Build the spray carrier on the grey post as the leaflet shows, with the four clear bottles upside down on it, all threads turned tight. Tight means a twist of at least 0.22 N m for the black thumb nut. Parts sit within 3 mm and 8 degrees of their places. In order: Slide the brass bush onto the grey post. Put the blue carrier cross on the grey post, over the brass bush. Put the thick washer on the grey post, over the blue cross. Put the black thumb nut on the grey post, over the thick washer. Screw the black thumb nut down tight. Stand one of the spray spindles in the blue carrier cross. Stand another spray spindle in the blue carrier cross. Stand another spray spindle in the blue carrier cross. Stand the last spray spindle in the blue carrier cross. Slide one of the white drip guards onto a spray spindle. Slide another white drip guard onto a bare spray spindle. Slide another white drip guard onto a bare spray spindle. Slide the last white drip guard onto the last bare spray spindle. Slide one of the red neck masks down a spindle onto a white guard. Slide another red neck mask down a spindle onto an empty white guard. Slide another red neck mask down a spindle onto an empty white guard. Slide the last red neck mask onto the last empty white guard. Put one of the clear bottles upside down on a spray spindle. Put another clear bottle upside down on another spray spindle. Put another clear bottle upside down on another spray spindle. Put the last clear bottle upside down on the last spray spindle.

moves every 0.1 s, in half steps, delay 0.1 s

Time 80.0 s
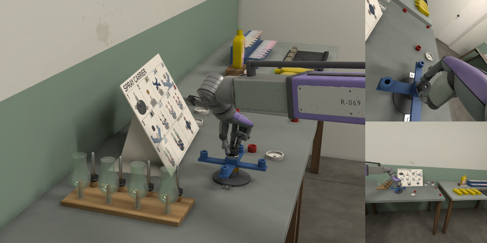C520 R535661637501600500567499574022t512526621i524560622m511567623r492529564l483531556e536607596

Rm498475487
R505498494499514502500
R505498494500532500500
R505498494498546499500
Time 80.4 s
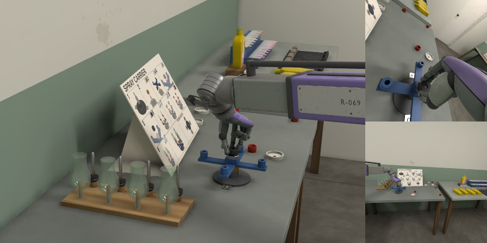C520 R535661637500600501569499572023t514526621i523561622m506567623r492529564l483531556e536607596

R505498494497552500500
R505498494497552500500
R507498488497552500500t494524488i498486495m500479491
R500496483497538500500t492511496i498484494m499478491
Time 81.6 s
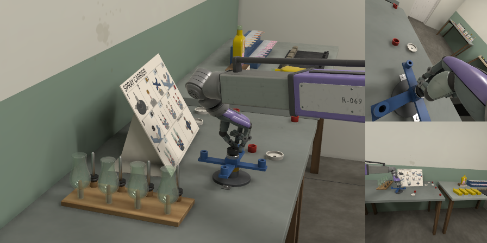C520 R537661638502600501594498534000t530550614i526557622m507561624r492529565l483531556e528607606

R493502490499490502500t488465509i500516501m500514499
R493500490497468500500t485459509i499512500m500512499r500501503
R493502490497440500500t481457508m500505500r500501503l500500502
R492504487496408502500t478453506i499501500m500501500r500501503l500500502
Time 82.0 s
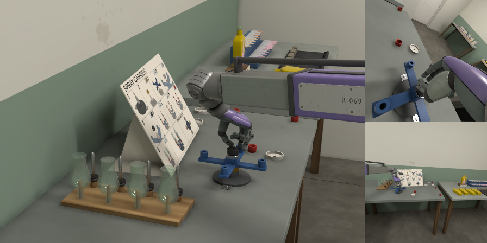C520 R536661638501600501591498542014t530545614i525574623m506575623r491530574l483531565e529607604

R496508492497390500500t485477502i500498501m500498501r500501503l499501506
R500500497499380502500t499493499i500497500m500495500
R500498497500384500500t504497500i500496500m500495500
R500498497502396501500i500494500m500494500
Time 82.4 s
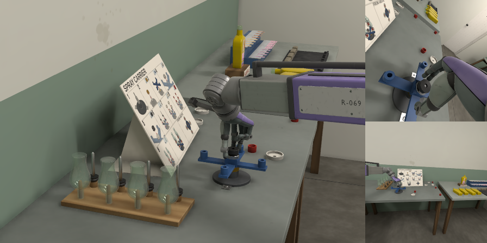C520 R535662637501600499538500593055t512504622i524573623m506573623r491531578l482532570e547607591

R500498497502418501500t502497500i500496500m500495500
R500498500500452503500i500496500m500495500
R500498500500480503500i500494500m500495500
Ri500495500m500495500
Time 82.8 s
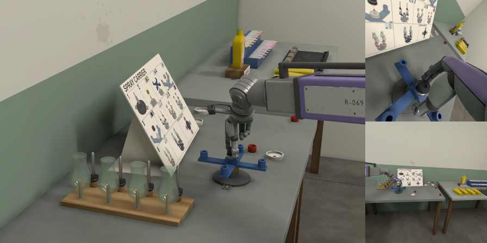C520 R535661636501600500493500600052t514500622i524568623m506568623r491531578l481532571e556606590

Ri500495500m500499500
Ri500494499
Rt501504501i500497500m500496499r500500499l501500500
Rt501517500i499492498m499490496r500499496l501500498
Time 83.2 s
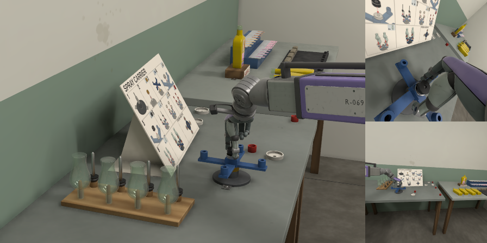C520 R535661637500600500492500600050t514500622i524563623m506567624r491531578l481532571e556606590

R501498498500512500500t502531498i497486496m499483493l502499496
R502498497500532500500t503538493i497481494m499479490r500499496
R502498497500552500500t502528493i497482494r500499496l502500496
R504498495500560500500t503528489i496476490m498472489r500499496l502500496
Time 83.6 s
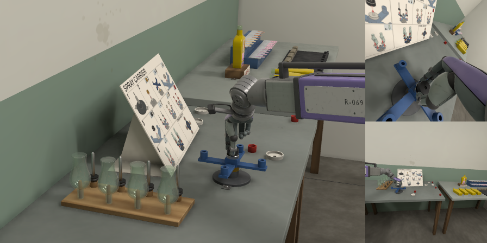C520 R535662637500600500500500600024t515522622i523559622m506563623r491531575l483531567e554606590

R505498494500562500500r500499496
R505498494498562499500t509528489i495479491m496471487r500499496l501499496
R508498493498564499500t513528490i496480492m496470485r500499496l500499496
R509498492498564499500t508527490i496481492m496471486r500499496
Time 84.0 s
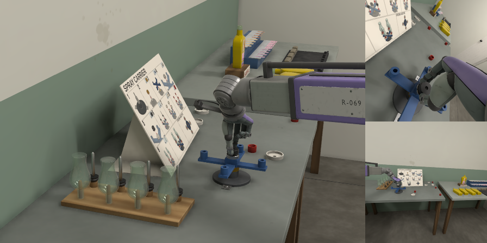C520 R534661638500600501537499593022t510523621i524555621m508564625r492529572l484531563e544607592

R508500489498552499500r500499496l500500497
R509500487498532499500r500499496
hold
Ri497485493r500500497l500501499
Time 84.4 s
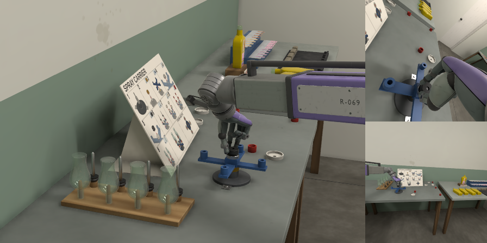C520 R534661638500600501564499577018t511525620i522551620m509565626r492528567l483530558e536607596

hold
Rt505519494i498488495m497477490
R509498487497500500500t501506499i498496499m499492498r500500501l500500501
R508498489497496500500t498499500i498501500m499500500
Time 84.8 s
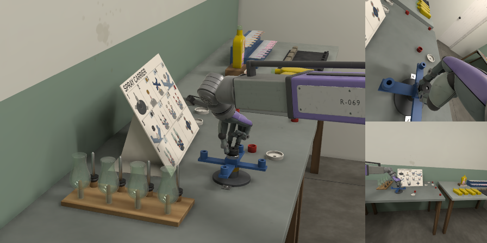C520 R534661638500600501565499576018t512525620i525550620m509566626r492528565l483531557e536607596

Ri496502501m499500500
R510500490498496499500t498499500i497500500m499500499
R510500490498478499500t499498500m500499499
R510500490498452499500t500496500i498500500m500500499
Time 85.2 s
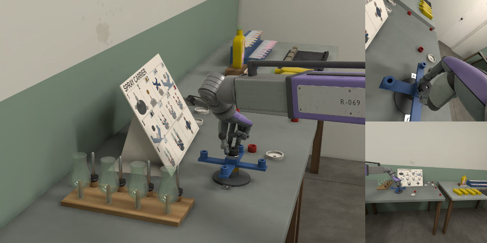C520 R534661637500600500563500578023t511524620i525555621m508569627r492528567l483531558e537607595

R509500492498424499500t501494500i497506501m499504497r500500503l500500502
R508500493500402500500t503492501i498515501m498508496r500500505l500500508
R508500493499390502500t503493501i498521500m498508496r499502508l500500506
R506500495499388502500t503496501i498520498m499503499r500501504l500500505
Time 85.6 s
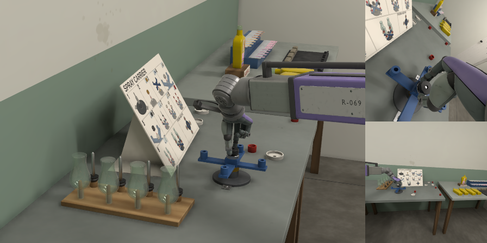C520 R534662636501600500514500599038t512518621i523566623m507575623r492528570l483530562e553606590

R501498498500390503500t502500501i500510499r500501503l500501502
R500498500502390501500t501502501i501500501m500498501r500502504l500502506
R503496500502390501500t501503500i502495501r500501503l500501503
R503496500500388503500t500503500m500499500r499502503l500501505
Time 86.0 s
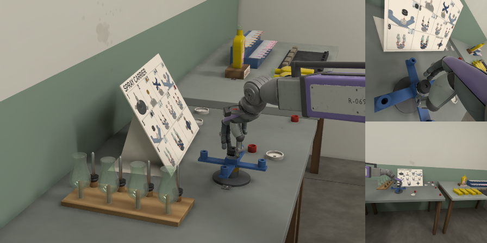C520 R535662636501600499452502588047t515516622i522580622m506576623r492530575l482531566e564606593

R501496498499386504500t500503500
R500498500498386503500t500499500m500498500
R500498500499386502500t500502500i500497500m500495500
R500498500499388502500t500504500m500495500
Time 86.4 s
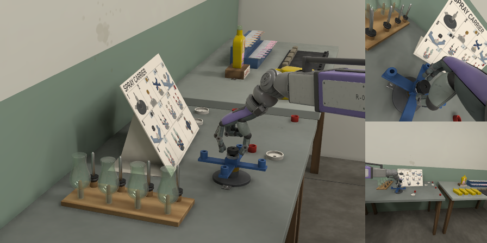C520 R535662635502600500403502524042t515518622i524575623m506575623r491532579l482532570e573607613

R501496498499398502500i500497500m500495500
R503496500499416502500t500505500i500497500m500495500
R503496500499446502500t500504500m500495500
R500498500t500499500i500497500m500495500
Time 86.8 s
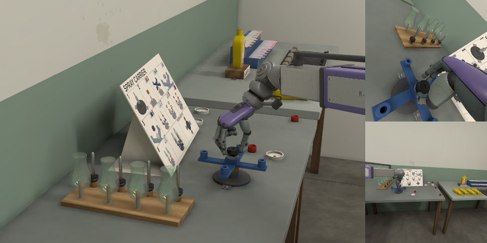C520 R535661635501600501405501468034t515522622i524572623m506569623r491532579l482532570e570607625

Ri500497500m500495500
Rm500499500
Ri500497501
hold
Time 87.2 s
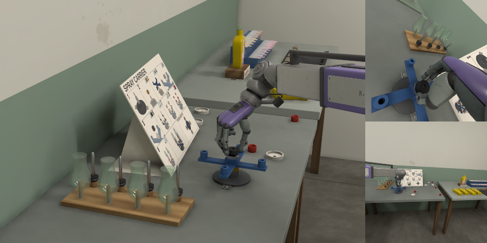C520 R535661635500600500409500458032t516520622i524568623m506565623r491532579l482532570e569607628

R501498498498502499500i500496500
R500498500500524500500i500493499
R500498500500554500500i500492499
R500500500500586500500i500497500
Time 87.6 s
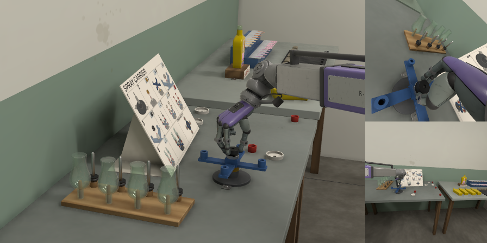C520 R535661635501600500407501462030t515520622i524564623m506566623r491532579l482532570e569607627

R500500500500606500500t500507499m500497499r500499498
R500498503503616500500t500511498i499497499m500495498r501499496l501500498
R500498503503618500500t501514497i499495499m499492497l501499496
R502498501503616500500t503513497i498493498r500499496l502499496
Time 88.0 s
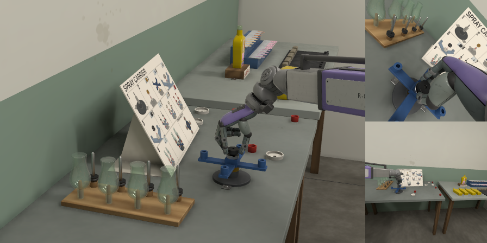C520 R535662635501600499403501525028t514522622i524563623m507566623r491531578l482532569e573607611

R500498500503612500500t505513497i498492498r500499496l501499496
R502498501503610500500t504510498i499494499m500492498r500499496l501499496
R503498502503608500500t504510498m500489497r500499496l501499496
R505498504504612498500t506511498i499496499m499489497r500499496l501500496
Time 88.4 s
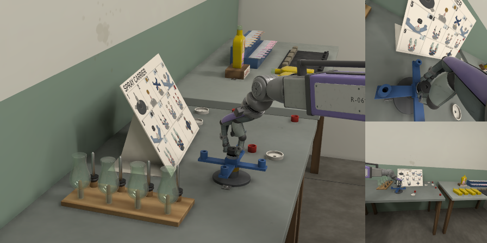C520 R534662635500600498453501588024t514525622i524560622m507568624r492530573l483531563e563606592

R509498504502618497500t501508498m499488496r500499496l501500497
R511498505502620497500m499486495r500499496l500500497
R510498503501622498500r500499496
R510498500500622497500m499488496r500499496l500500498
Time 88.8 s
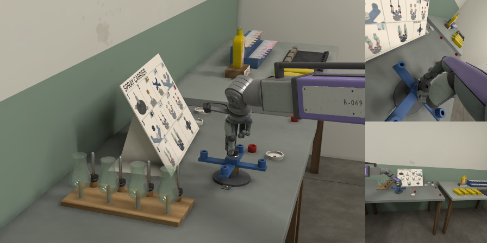C520 R534662636499600500517501599024t515525622i524560622m507568624r492529569l484530559e550606590

R512498497498622496500m498489496r500500496
R512498494498622496500m498487495l500501499
R508498493498622496500r500500497
R505498494497614498500t503506499i499498500m500493498r500500499
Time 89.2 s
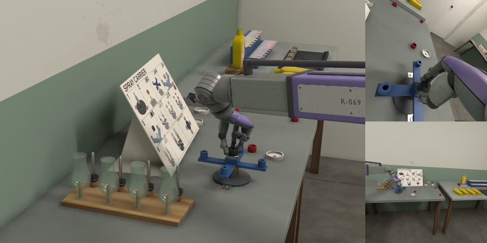C520 R535661637499600501587500549025t513524622i524560622m506568624r492528566l483531557e529607604

R504498491497598498500t501500500i500501500m501500500r500500501l500499501
R500498493498570499500t500499500
R499498494498536499500m500501500
Rt500499500i499500500m500501500
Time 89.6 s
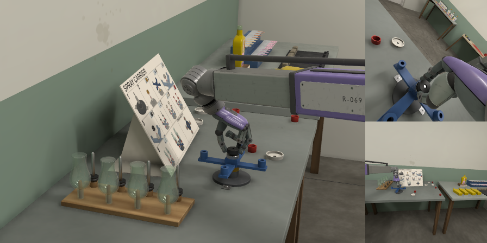C520 R536661637500600501600500496027t514524622i525563623m507568624r492528566l483530557e525607615

R501498496497502500500
Rt501495500i499504500m500505499r500500501
Rt501493500i499511500m499509499r500501504l500501505
Ri499514499m499506499r500501506
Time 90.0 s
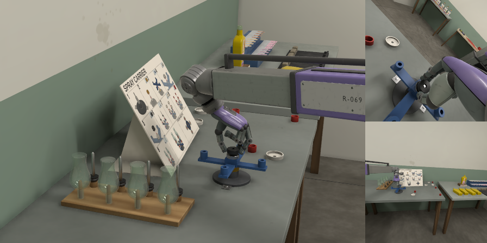C520 R536661636501600501600499491030t514522622i525565623m507570624r492528567l483530557e524608616

R498500499499482502500t500498500i498512498m499502499l500501509
R500500500500454500500i499504499l500501506
R500498500500420500500t500502500i500499500r499502505l500501507
R500498500500396500500t500503500i500497501
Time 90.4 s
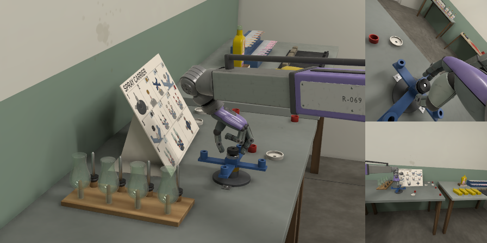C520 R535662636500600500600500503045t515517622i523578622m506576623r492529573l483531565e525608613

R498498499500382500500r499501503l500501504
R500498500500378500500t500500501i500500501r500501502l500501503
R498498499500376500500t500503500i500497500m500497500r500500501
R498498499500376500500t500504500i500495500m500495500
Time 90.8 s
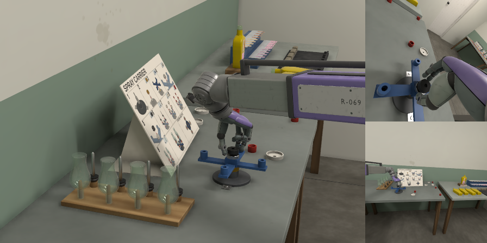C520 R535662637501600499566500575041t515519622i523576623m506576623r491531578l482532570e539607594

R500498497502386501500t500506500i500492500
R501496498502402501500t500505500m500495500
R501496498503432502500t500504500i500494500m500495500
R500498500502464501500t500499499i500493499
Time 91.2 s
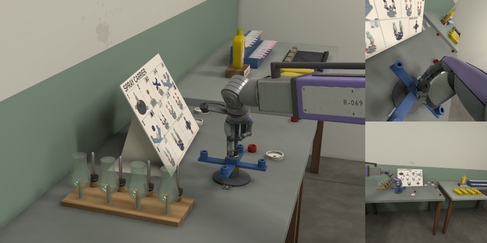C520 R535662636502600499507501600031t515524622i523569623m506570623r491531579l482532570e552606590

R500500500500488503500i500493499m500495500
Ri500494499m500501500
R503498500t500511498i500497500m500497499r500500498l500500499
Rt502524494i498491498m500490496r500499496l501500497
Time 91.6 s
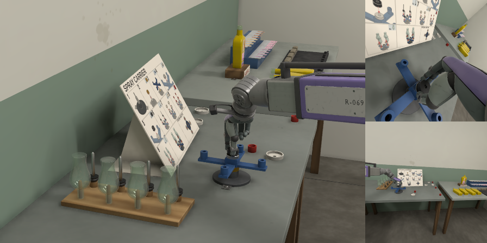C520 R535661636501600500491500600028t515523622i524563623m506567623r491531579l482532570e556606590

Rt503533487i497485495m499484493l502499496
R500498500500506500500t502529489m499486494r500499496l502499496
R502498501500526500500t503531486i498483494m499484493r500499496l502499496
R503498500500546500500t504534484i498482494m500482492r500499496l501499496
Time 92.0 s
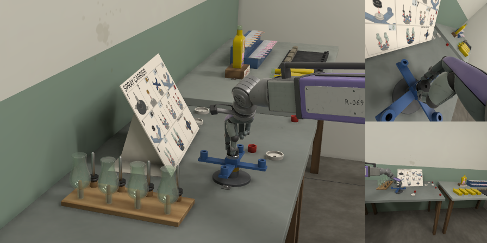C520 R534661636500600500492500600023t515526622i523563623m506567622r491531576l483531566e556606590

R504498501500558500500t506536483i497482494m500481492r500499496l501499496
R504498501500562500500m499480491r500499496l501499496
R506498502501562498500t510536483r500499496
R508498499500564497500t514536483m498478490r500499496l500500498
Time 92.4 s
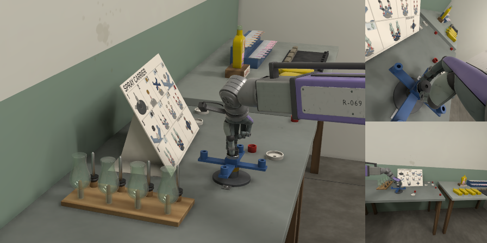C520 R534661636500600500524500597023t508527621i524561622m508568623r492529571l484530561e548607590

R511498498498564499500t518536483i497485495r500499496
R511498498498560499500t521536483r500499496l500501499
R511498495500540500500t523536482m497476489r500500496l500501499
Rt516535484m496479491l500501499
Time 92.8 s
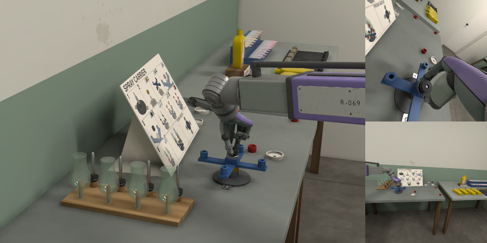C520 R534662637500600500559500581021t502528620i524558622m509569623r492528568l483530559e538607594

Rt506537482i497485495m496475491r500500497l500501499
R514496491t499527486m497476491r500500497
Rt498525487i498488495m499477491
R514498491498502499500t498513494i498495498m500489496r500500499
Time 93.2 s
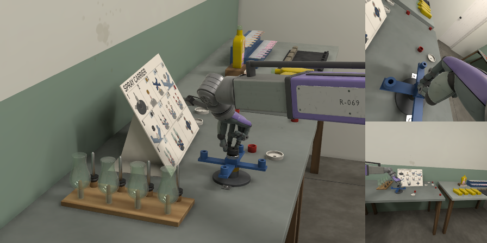C520 R534662638500600501565499576007t523538619i524553621m506568624r492528565l483531557e536607596

R513498489498498499500t499500499i500502500m500501499r500500501
Ri500502500
R513498489498498499500t499500499i499502500m499501499
R512498491498486499500t498500500i499501500m499500500
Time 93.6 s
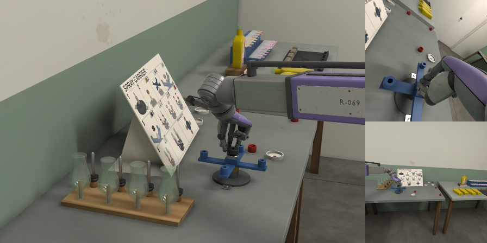C520 R534662637500600501564499577011t524536619i525555621m507570623r492528566l483531557e537607595

R512498494498464499500t497499500i499501500m500501500
R512498494498434499500t496493501i500506500m500505500r500500501l500500502
R509498494498408499500t492485502i498514500m500509499r500500504l500499505
R508498493500394500500t488481503i498519501m500507500r499502509l500500509
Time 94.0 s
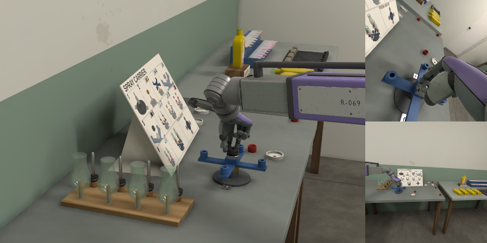C520 R534662637500600500545500589015t525535618i525558621m507572623r492528566l483531557e542607592

R505498496499388502500t485482503i498519501m500503500l500500506
R501498498499386502500t490487501i499509501m500499500l500500506
R500498500500388503500t499499501i500500501m500497500r500501503l500500504
R501498498500390503500t503505500r500501503l500500504
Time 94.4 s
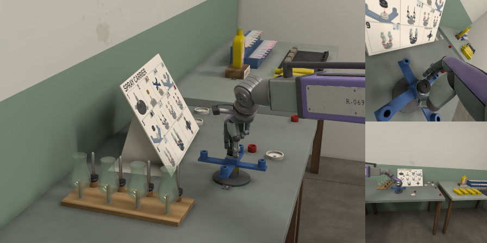C520 R535662636501600499476502597049t512515622i523579623m507578623r491530575l483531565e559606591

R501498498500388503500m500498500
R501496498500388503500l500501502
R500496500500386503500t501502500
R500496500499386504500t501499500i501493500m500496500l500502502
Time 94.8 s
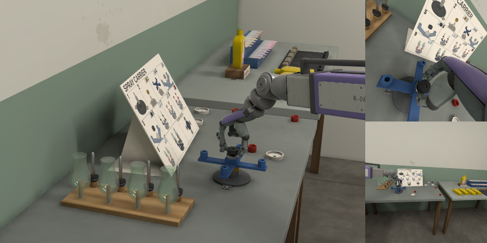C520 R535662635502600499418502557042t514519622i523575623m507576623r491531578l483531568e571606602

R500498500498386503500t501503500i501490500m500495500
R501498498498394503500t500504500i500490500m500495500
R501498498499408502500i500491499m500495500
R501496498499432502500t500504500i500492499m500495500l500500501
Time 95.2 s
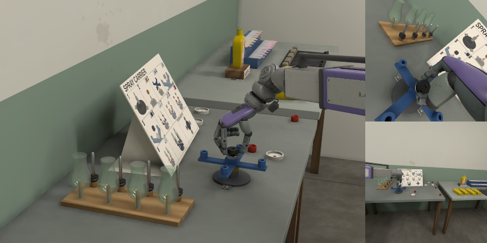C520 R535662635501600500401501487033t515521622i524567623m507571623r491531578l482532570e572607620

R500496500499464502500t500499500i500494499m500495500
Ri499500500m500495500
Ri499500500m500495500
Rm500495500
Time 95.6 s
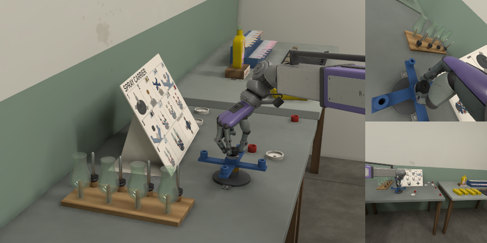C520 R535661635500600500409500458029t516521622i524563623m507566623r491531578l482532570e569607628

R502498501500504500500t499506499i500496499m500499499
R500498500500528500500t500510498i499494499m499497498r500499497l501500498
R500500500501558498500t500511498i499494499m499496498r500499496l501499496
R500500500501588498500i499494499l502499496
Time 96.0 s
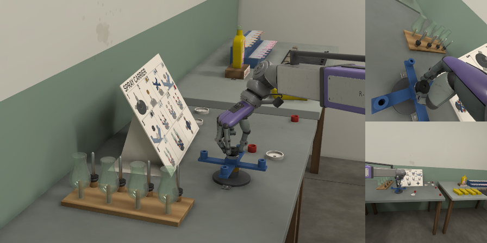C520 R535661635500600500405500468027t515522622i524562623m506565623r491531577l482532569e571607624

R499498502503606500500r500499496l502499496
R500498503502616501500t503508498m500494498r500499496l501500496
R501498506502618501500t505510498m500492497r500499496l501499496
R501498506503616500500t507512498i498495499r500499496l501499496
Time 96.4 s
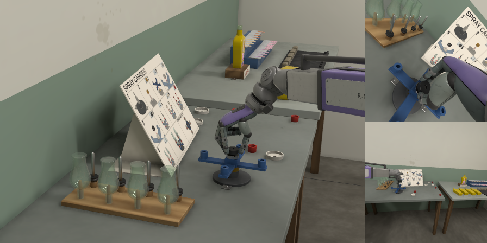C520 R535662635501600499404501527026t512523622i525561623m506566624r491530574l484531564e573607610

R502498504503612500500t503511497i498493498m499491496r500499496l501500496
R502498501503610500500r500499496
R503498502503610500500m499490496r500499496
R506498505501614498500t503510498i499496499r500499496l500500498
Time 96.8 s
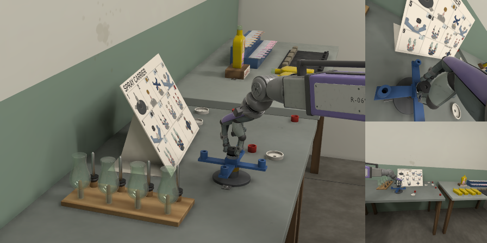C520 R534662636500600499455501589022t516526621i524559622m506567623r492529569l484531559e562606592

R509498504502618497500r500500496
R512498504502620497500t501507499i499499500
R512498501501620498500t499507498i499496499m499487495r500500497
R511500498500622497500m499490496r500500497
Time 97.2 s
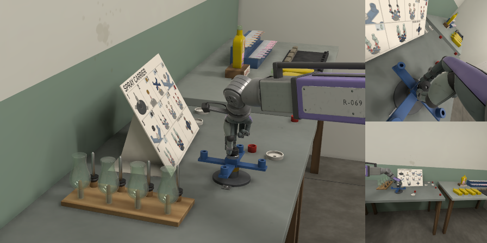C520 R534661637499600500519500598021t518527621i524559622m507567623r492528566l484531557e549606590

R511500495498624496500i499497499
R512498494498624496500m499488496
R508498493498622499500
R505500494497612498500t502505499i499498499m500494498r500500499
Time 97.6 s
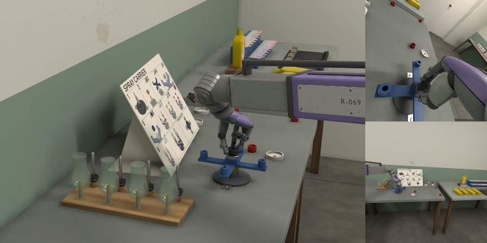C520 R535661637499600501583500556025t514524621i525560622m506567623r492528565l484531556e532607600

R503500490496596499500t500499500i500501500m501500500r500500501l500500501
R502498491496566499500t500499500m500501500r500500501l500500501
R499498494498534499500t500499500i500499500m500501500r500500499l501500500
Rt500499500i499499500r500500499l500500499
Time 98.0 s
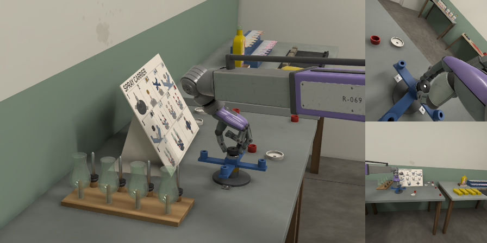C520 R536661637500600501600500495027t515524621i525563623m507568624r492528566l483531557e525607615

Rt500498500i499500500m500501499
R500498497497500500500t500495500i499504499m500505499r500500501l500500502
Ri499511499m499507499r500500503l500500506
Rt500497500i499512499r499502507l499501511
